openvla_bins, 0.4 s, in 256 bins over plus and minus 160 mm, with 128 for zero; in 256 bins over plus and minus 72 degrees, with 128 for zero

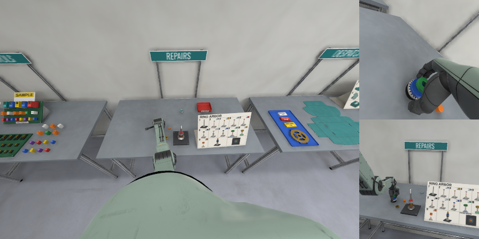R -199 83 1119, 0 63 78, -22 -76 61, 73, tips 19 10 149, 31 102 150, 8 102 150, -14 48 80. Base. Head -18 51. Camera 954, 0 -63 -78

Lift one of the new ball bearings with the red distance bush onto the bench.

153 111 90 128 128 128 173 128 128 128 128 128 128 128 128 128 128 128 128 128 128 128 128 128
